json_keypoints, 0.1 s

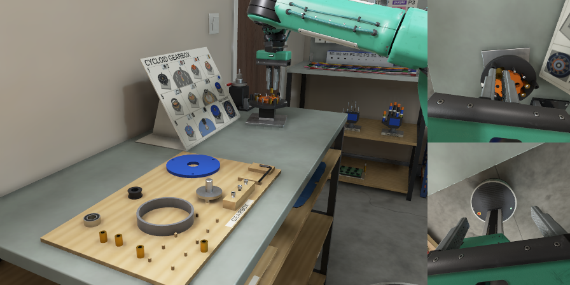R 347 -139 377, 0 1 -100, 0 -100 -1, 110. L 634 -27 148, -1 1 -100, 99 15 -1, 12. Base. Camera -23 1126 403, 59 -74 -33, -78 -62 0
{"right": {"points": [347.0, -140.6, 497.3, 346.8, -74.3, 378.0, 346.8, -204.3, 376.6]}, "left": {"points": [634.5, -27.8, 268.1, 649.4, -24.7, 148.0, 618.0, -29.3, 148.2]}, "base": [0.0, 0.0, 0.000]}

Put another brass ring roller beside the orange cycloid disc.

{"right": {"points": [347.1, -141.2, 497.1, 346.9, -74.8, 377.9, 346.8, -204.8, 376.4]}, "left": {"points": [635.2, -70.6, 267.1, 644.9, -68.8, 147.1, 625.2, -71.7, 147.1]}}
